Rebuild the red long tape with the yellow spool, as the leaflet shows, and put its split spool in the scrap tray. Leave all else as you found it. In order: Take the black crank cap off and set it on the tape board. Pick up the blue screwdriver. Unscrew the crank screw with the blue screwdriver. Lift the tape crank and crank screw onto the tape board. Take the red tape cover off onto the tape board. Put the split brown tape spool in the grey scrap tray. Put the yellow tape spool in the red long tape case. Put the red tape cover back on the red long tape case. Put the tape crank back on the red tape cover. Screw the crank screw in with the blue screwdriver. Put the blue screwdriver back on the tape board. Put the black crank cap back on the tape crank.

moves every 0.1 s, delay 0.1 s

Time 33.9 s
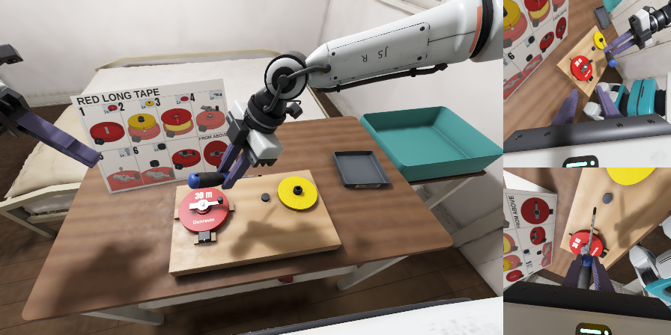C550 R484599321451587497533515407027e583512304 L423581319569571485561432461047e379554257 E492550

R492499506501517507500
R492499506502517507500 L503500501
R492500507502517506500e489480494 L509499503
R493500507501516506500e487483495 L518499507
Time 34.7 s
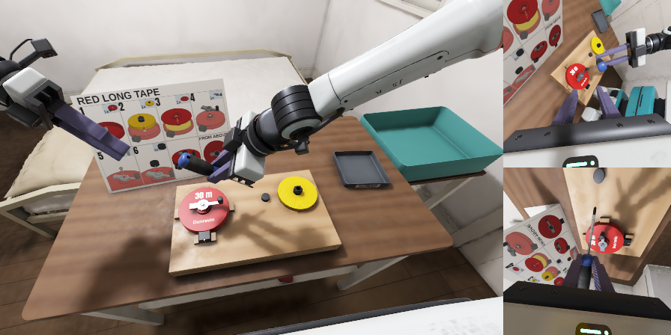C550 R478599327442577527481520404027e580506302 L444579326569571486562432461047e385555264 E492550

R494498508501516506500 L548500516
R495498506501513506500 L544505513501500499500
R497498504501508504500 L539512507
R498499503501504502500 L533518501
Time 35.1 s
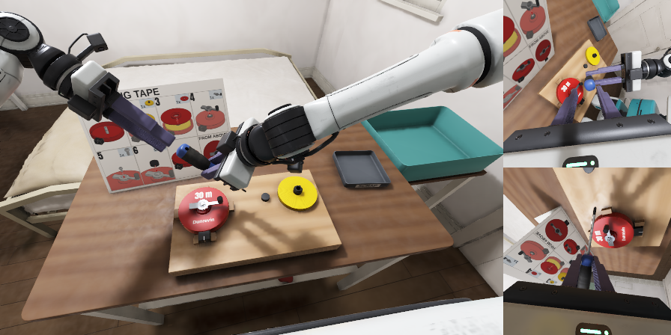C550 R476598329442573538465519408027e582516305 L461582331569571486561432460047e393558272 E492550

R499499501500502501500 L528522497
L523522496
L518519497e502508498
L513514498
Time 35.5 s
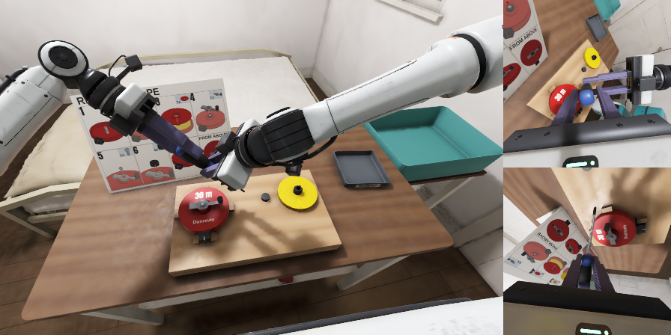C550 R476598329442572539463519409027e583517305 L472591329570571486561432460047e396563272 E492550

L507507498
L503503499
hold
hold
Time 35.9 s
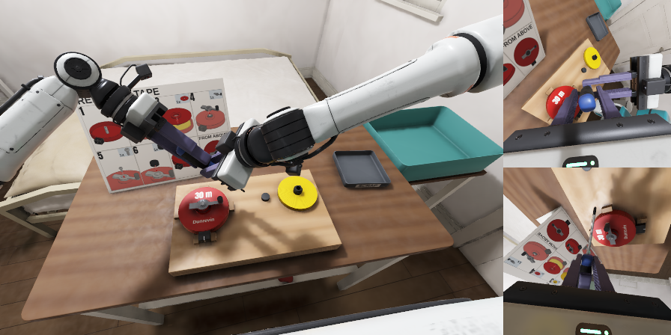C550 R476598329442572539463519409027e583517305 L474593329570571486561432460047e396564272 E492550

L500500500500500500492
hold
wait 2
L500500500500500500492
hold
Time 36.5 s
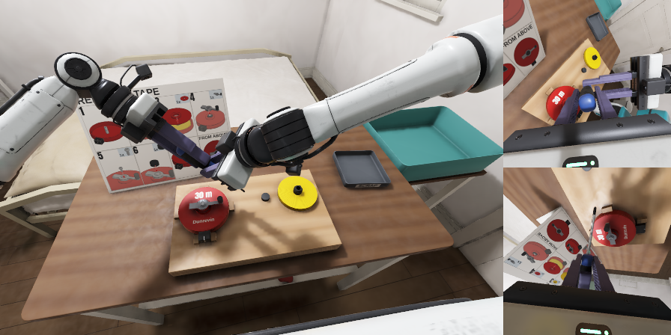C550 R476598329442572539463519409027e583517305 L474593329570571486561432460033e396564272 E492550

L500500500500500500492
hold
L500500500500500500492
hold
R500500500
hold
hold
R500500500500500500522
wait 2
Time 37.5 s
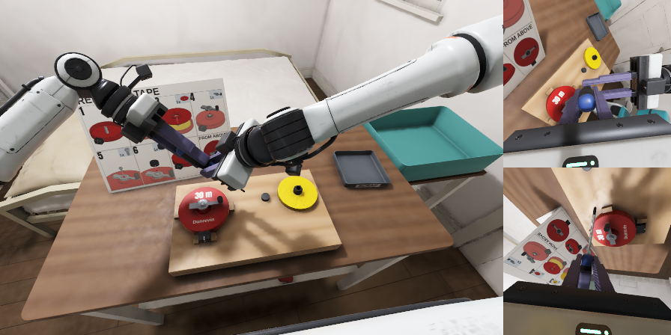C550 R476598329442572539463519409027e583517305 L474593329570570486561432460029e396564272 E492550

hold
hold
hold
R501499499
R504496497
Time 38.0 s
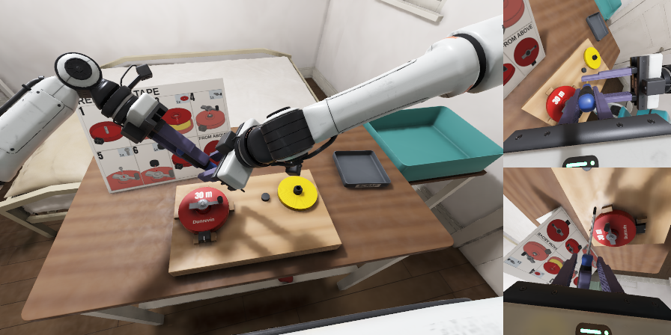C550 R476598329442572538463519409049e583517305 L474593329570571486561432460029e396564272 E492550

R508490494
R514483491e514484491
R518479488500499500500
R520480488501496498500
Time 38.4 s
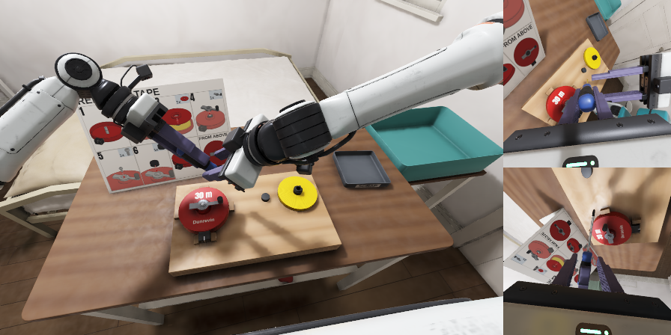C550 R483590325442572538464519409049e589512302 L474594329570570486561432460029e396564272 E492550

R520486491501493496500
R517494494502489495500 L499498499501502501500
R515501497503486494500e512489488 L499495499502505502500
R515504499503485493500e511495491 L500492498504509502500
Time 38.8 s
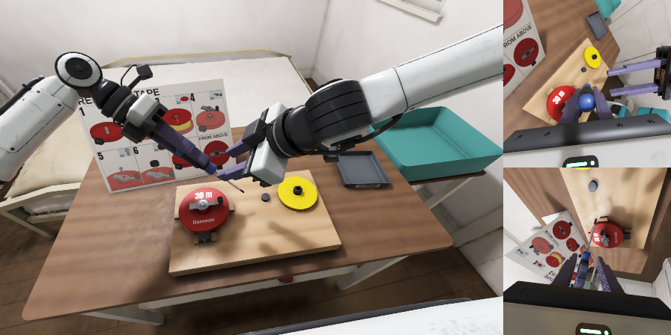C550 R490588322442575531483525405049e597505295 L474592329568572484560434455029e397563273 E492550

R515505500503484493500e511500494 L500490497506512502500
R514506500503484493500e512506496 L499488497507514503500
R514506499503484493500e512512498 L498487497507515504500
R515506499503483492500e512514499 L498487497507515504500
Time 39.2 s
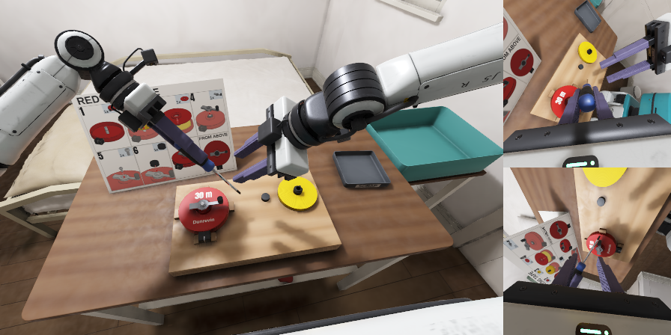C550 R496590322443580521505529405049e602507293 L473587327561576479553441439029e400558277 E492550

R515506500503483492500 L499487497507515504500
R515506500503484493500 L499490496507515504500
R515505499503484493500 L498493496507515503500
R515506499503483493500 L498496496507516503500e504485506
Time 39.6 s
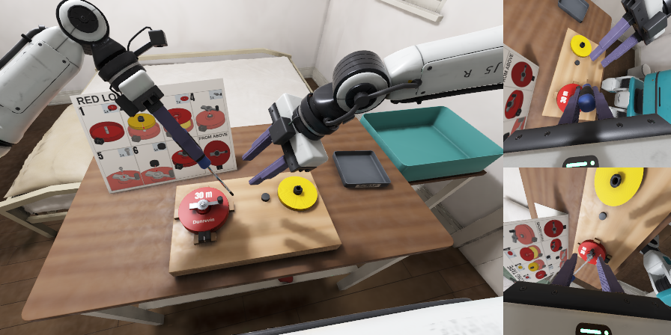C550 R503592322448585511532531411049e606512293 L473583326551582475539452422029e404553281 E492550

R515506500504483493500 L498498496507516504500e501481504
R516506500504484493500 L499498496508515504500e500483503
R516505500503484493500 L499499496508515503500e501486503
R516505500503484493500 L498499496507515503500e502488503
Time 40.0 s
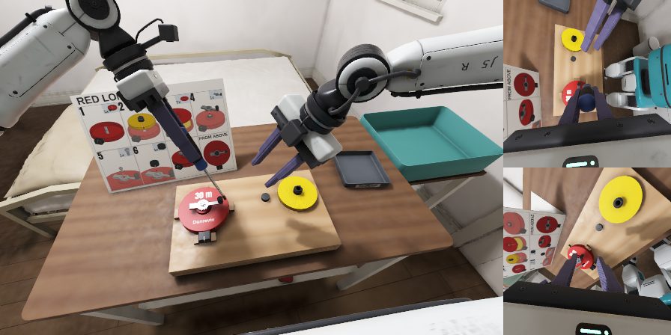C550 R510595322456590504557531424049e607514293 L472582324539588474521464409029e404546283 E492550

R516506501503484493500 L498498496507515504500e502485503
R516506501503484493500 L499498496507516504500e502486502
R516505500503484493500 L499498497507516503500e502486502
R516505500504484493500 L498499497507515503500
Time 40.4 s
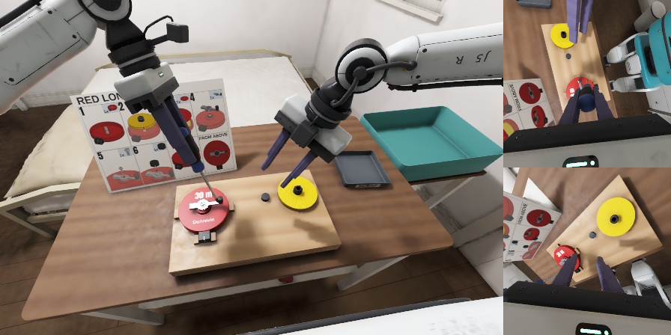C550 R517597322465594498577527442049e607515293 L471582322528593475499475403029e405539284 E492550

R516505501504484493500 L498498497507515503500e500487501
R516505501503484492500 L499498496507515504500
R516506501503484492500 L499498497507515504500
R517506502503484493500 L498499497507516504500e501493500
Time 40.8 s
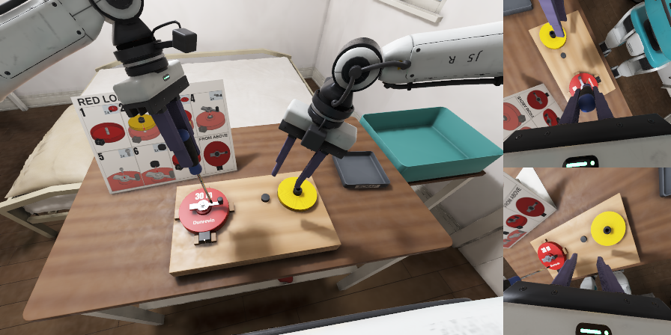C550 R524601323477597496592520465049e605516294 L471582321517597481477485404029e406536284 E492550

R517505502503484493500 L498498498507515503500e499488499
R516505501503484493500 L499498497507515503500e498486498
R516505501503484493500 L499498497507515503500
R517505502503484493500 L499498498507515504500
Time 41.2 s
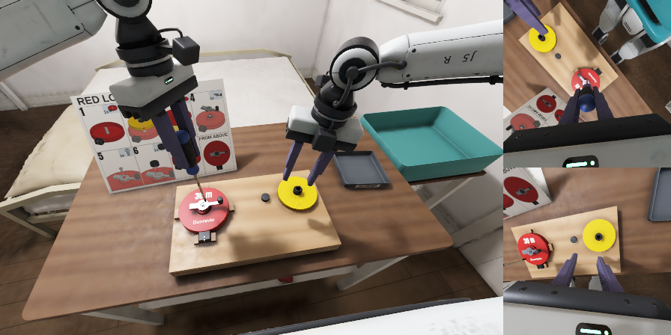C550 R532602323488599496599511490049e605515295 L470581320508599489455494411029e405531284 E492550

R516505502504485493500 L499498498507515504500
R514504502503486493500 L499500498507515503500
R512503501502489494500e497495500 L499502498506512503500
R507502501502493497500 L500504499504508502500
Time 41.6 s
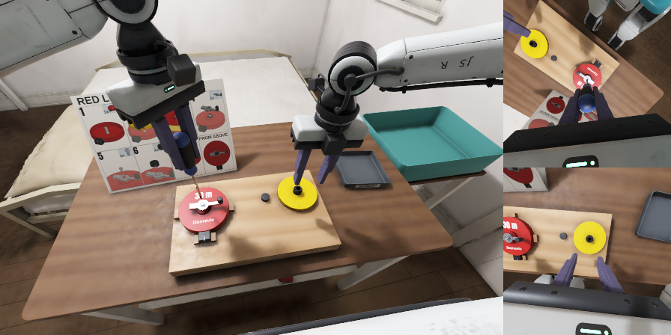C550 R539604324499600499599501513049e604514295 L470581319501600499436500423029e405529284 E492550

R504501501501496498500 L501506499502505501500
R502501501500498499500 L500506500
L499504500500501500500
hold
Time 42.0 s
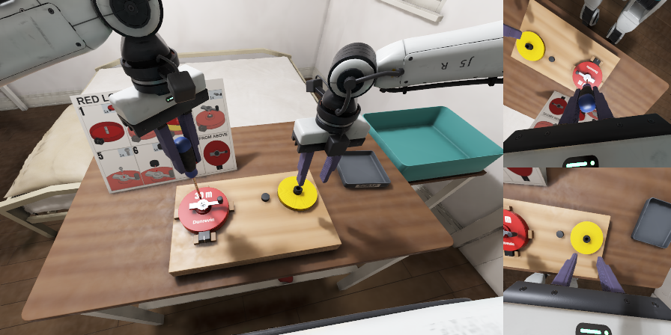C550 R539604324500600500599500516049e604514294 L469583319500600500433500425029e405530283 E492550

hold
L501503500
L501506500
L500509500
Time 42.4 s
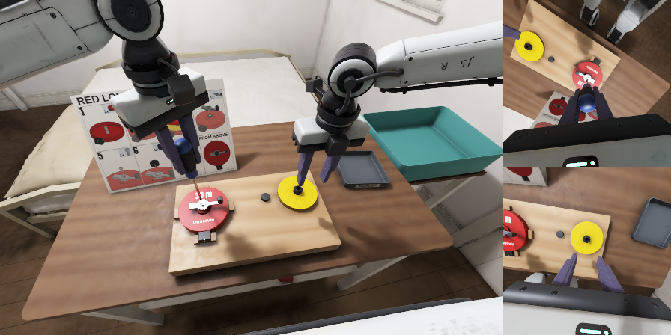C550 R539604324500600500599500516049e604514294 L470584319500600500433500425029e404531283 E492550

L500509500
L500507500e498501499
L500505500e500499500
L500504500
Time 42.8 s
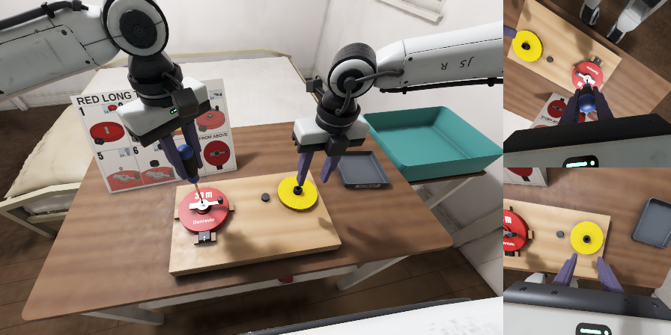C550 R539605324500600500599500516049e604514295 L470588319500600500433500425029e404533283 E492550

L500504500
L500504500
L501505499500496499500
L500505500500478499500
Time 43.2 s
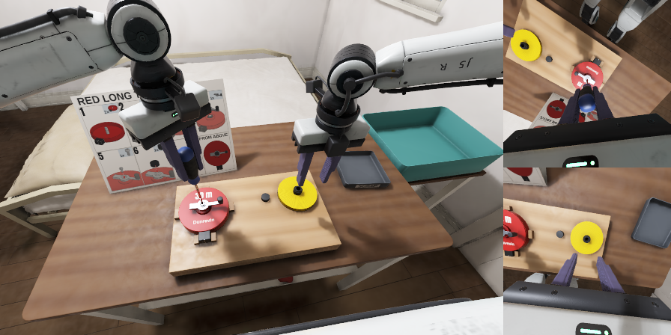C550 R539605324500600500599500516049e604514295 L469589319500600501439500421029e404533284 E492550

L500505500499458499500
L501505500499449499500e500500500
L501505500500447499500e497498498
L501505500500447499500
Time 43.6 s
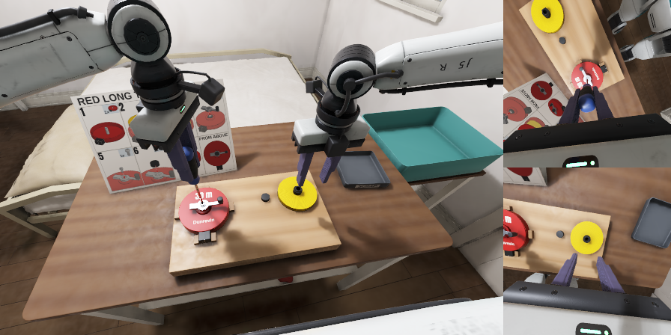C550 R539605324500600500599500516049e604514295 L469589319500600501501501400029e404532283 E492550

L500505500500447499500
L500505500500447499500
L500505500500446499500e498500499
L500505501500446499500e500498500
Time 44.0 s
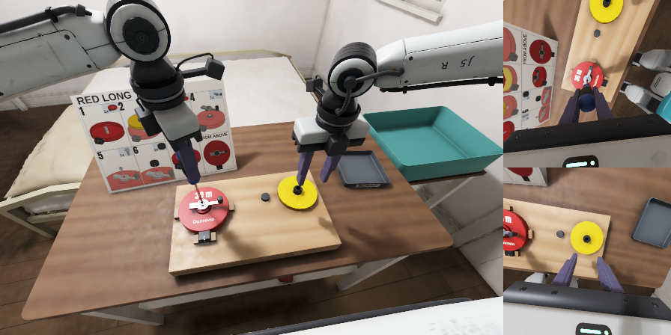C550 R539604324500600500599500516049e604514295 L469589319500600501572501431029e404531283 E492550

L500505501500446499500e499498499
L500505501500446499500
L500505500500446499500
L500505500500446500500
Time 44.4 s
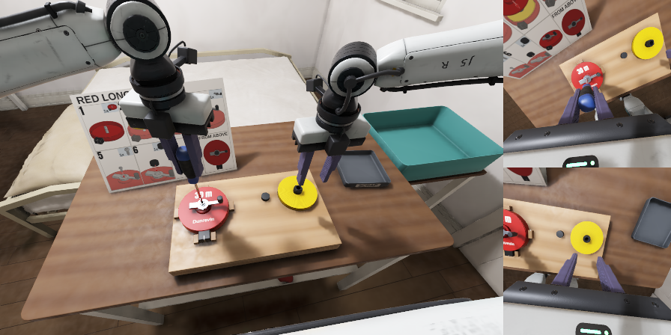C550 R539604324500600500599500516049e604514295 L469588319499600500599501514029e404530283 E492550

L500505500500446500500
L500505500500446500500e500498500
L500505500500446499500e497497498
L499505500500446499500e497498498
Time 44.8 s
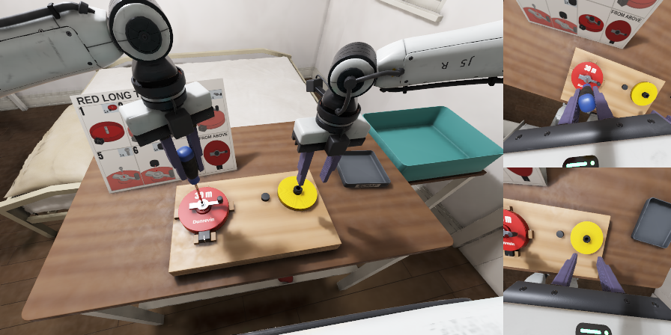C550 R539604324500600500599500516049e604514295 L470589319499600500566500575029e404529283 E492550

L500505500500446500500
L500505500500446500500
L499505500500449500500
L499505500500468499500
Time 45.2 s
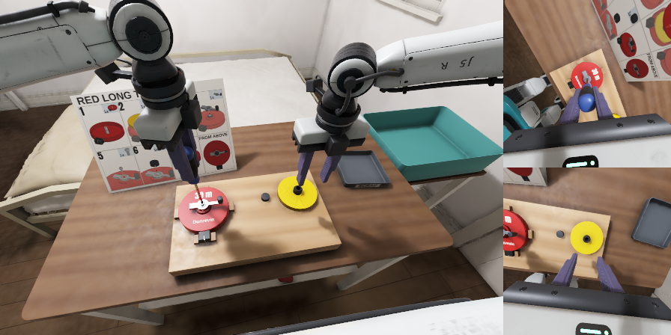C550 R539604324500600500599500516049e604514295 L470589319499600500488500599029e404528283 E492550

L499505500499488500500
hold
hold
L499500500500506500500
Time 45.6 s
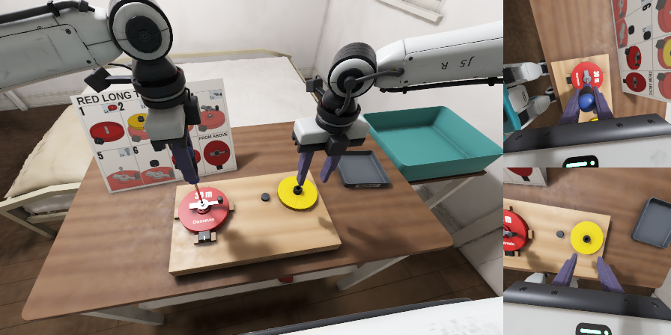C550 R539604324500600500599500516049e604514295 L470589319499600500484500599029e404528283 E492550

L499496500500515500500
L500495500500530500500e501496500
L500497500500544500500
L500499500500550500500
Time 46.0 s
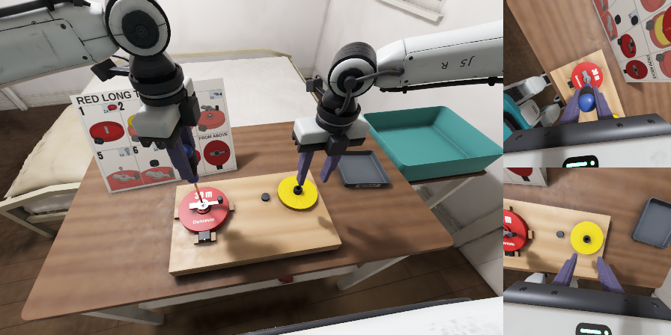C550 R539604324500600500599500516049e604514295 L469587319499600500528500596029e404527283 E492550

R500500500 L500500500500551500500
L500500500500551500500
L500499500500551500500e500500500
L500500500500551501500
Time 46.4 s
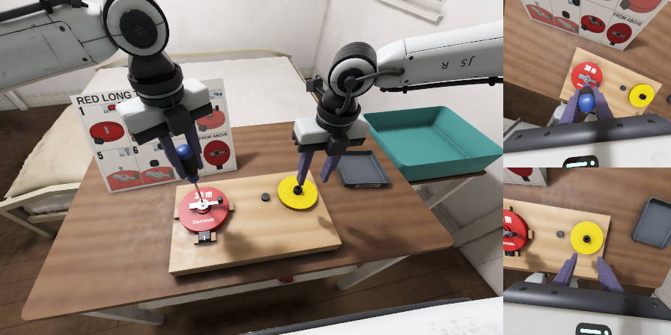C550 R539604324500600500599500516049e604514294 L469587319500600501592500538029e404529283 E492550

L500500500500551501500
L500500500500551500500
L500500500500551500500
L500500500500551500500e500500500
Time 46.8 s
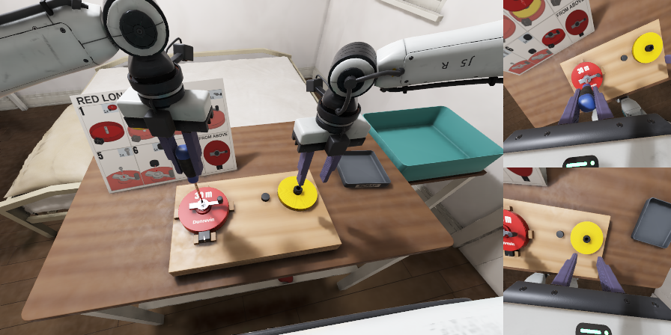C550 R539604324500600500599500516049e604514294 L469587319500600501596500471029e404531283 E492550

L500500500500551500500
L500500500500551500500
L500500500500551501500
L500500500500551501500
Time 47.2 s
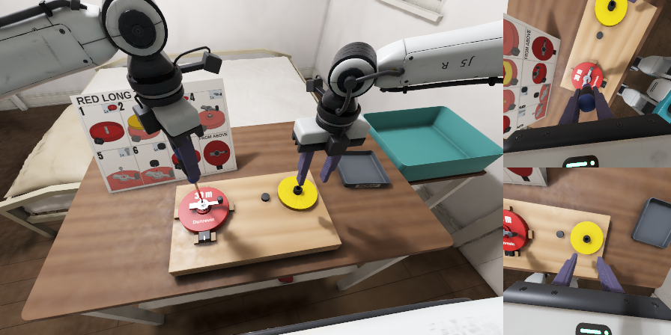C550 R539604324500600500599500516049e604514294 L469587319500600500538500407029e404532283 E492550

L500499500500551500500e500501500
L500500500500551500500
L500500500500551500500
L500500500500551500500e500500500
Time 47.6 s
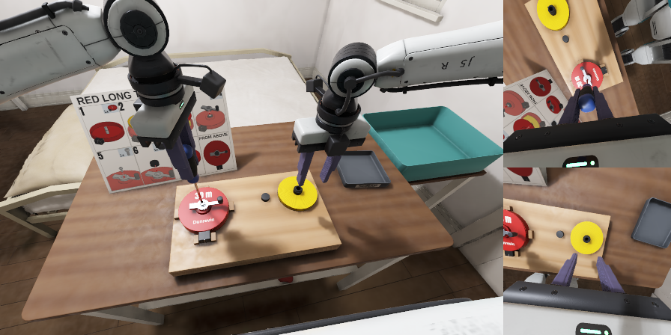C550 R539604324500600500599500516049e604514294 L470587319500600500470500405029e404533284 E492550

L500500500500551500500
L500500500500551500500
L500500500500551500500
L500499500500551499500e500501500
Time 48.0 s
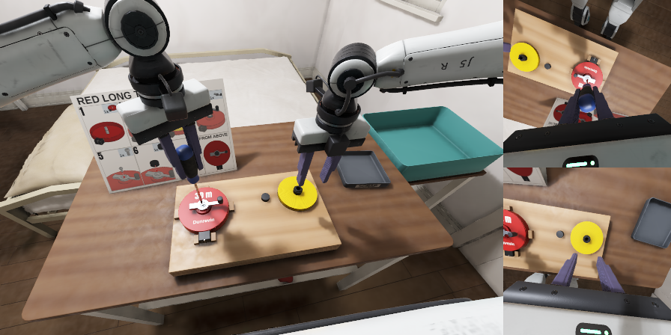C550 R539604324500600500599500516049e604514294 L469588319500600500411500454029e405534284 E492550

L501500500500548499500
L500502500500529500500
L500504500500510500500
L500505500
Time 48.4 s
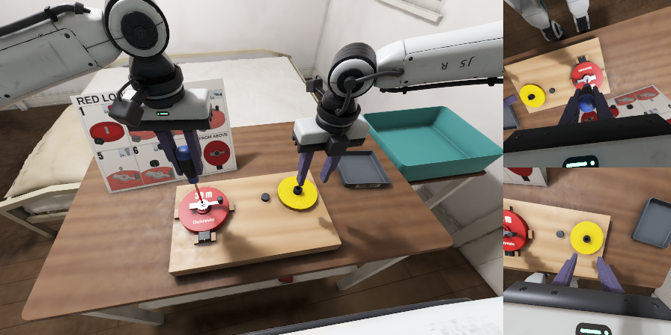C550 R539604324500600500599500516049e604514294 L469589319500600500400500499029e404535284 E492550

L500505499500496500500
L500504500500477500500
L500504500500457500500e500498500
L500504500500448499500e500498500
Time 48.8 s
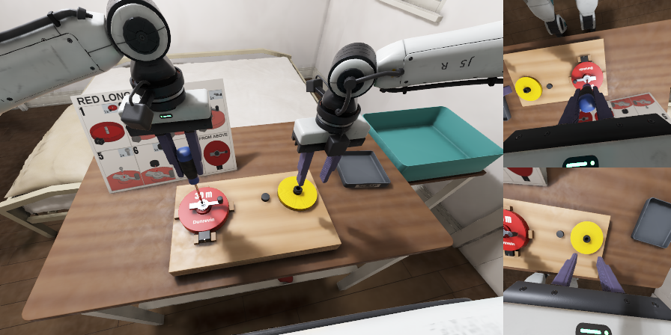C550 R539605324500600500599500516049e604514295 L469589319500600500406500467029e404535284 E492550

L500504500500446499500e497500498
L500504500500445499500e499499499
L500504500499445499500
L500504500500445499500
